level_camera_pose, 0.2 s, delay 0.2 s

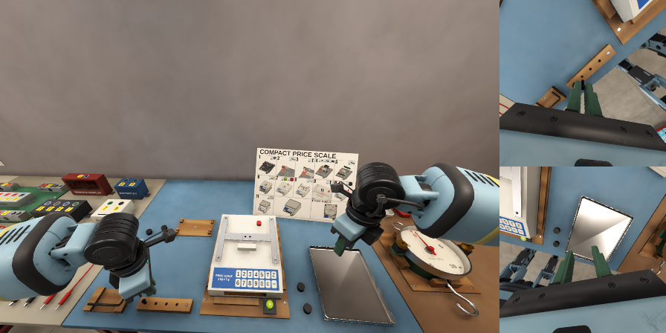R 248 417 254, 0 100 1, 88 0 48, 33. L -255 495 192, 0 100 -1, 51 -1 -86, 8. Base. Camera 602, 0 55 84, 100 0 0
R562604314500600501588500548033 L436624298500600499551499414008 B500500500

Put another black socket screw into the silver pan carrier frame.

L454618310501600499575499433000
